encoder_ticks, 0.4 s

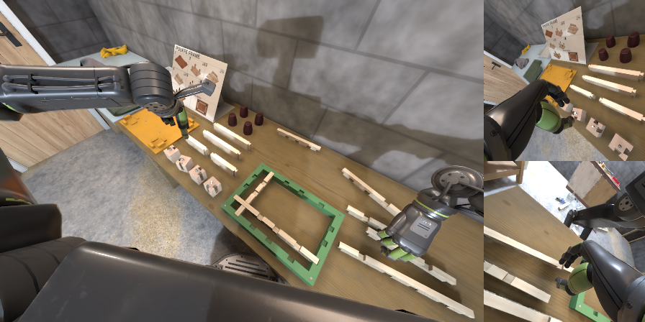R joints 92 83 -111 112 -70 92 54, 261 -381 99, 6 -4 -100, -89 45 -7, 27, tips 15 26 124, 24 68 125, 6 68 125, -10 40 67, -21 39 59. L joints 118 59 -111 128 66 -89 98, 440 262 255, 0 0 -100, -87 -50 0, 28, tips 15 -25 125, 23 -68 126, 7 -68 126, -10 -40 66, -22 -39 60. Torso joints 439. Base. Camera 95 13 600, 60 11 -80, 19 -98 0
3092,2989,787,3325,1251,3091,2662,27,15,26,124,24,68,125,6,68,125,-10,40,67,-21,39,59,3390,2720,786,3504,2800,1039,3162,28,15,-25,125,23,-68,126,7,-68,126,-10,-40,66,-22,-39,60,439,0,0,2048

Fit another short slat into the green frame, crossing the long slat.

3069,3055,809,3174,1208,3152,2462,28,15,25,124,23,68,125,6,68,125,-11,40,66,-21,39,59,3389,2719,786,3503,2799,1040,3162,28,16,-25,125,23,-68,126,7,-68,125,-10,-40,66,-21,-39,60,439,0,0,2048
